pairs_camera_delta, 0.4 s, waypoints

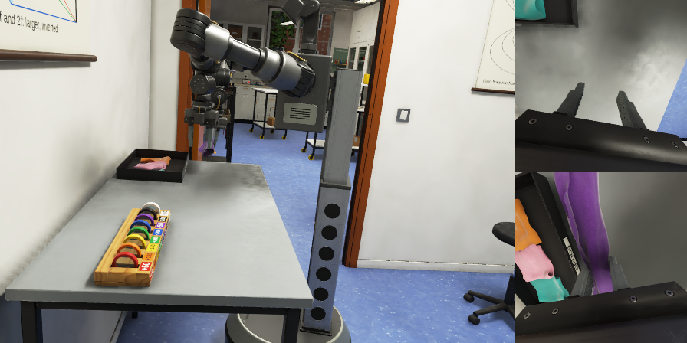R -206 -121 1792, -19 95 23, 98 16 14, 26. L -203 -98 1464, -8 97 25, 99 11 -9, 56. Base. Camera 464, 9 -97 -25

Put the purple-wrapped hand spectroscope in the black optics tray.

R: position x=-140 y=+9 z=-34 rotation rx=-0.9 ry=-1.7 rz=+8.2 grip=-4 | L: position x=+0 y=+0 z=+0 | base forward=+0 left=+0 turn_left=+0.0
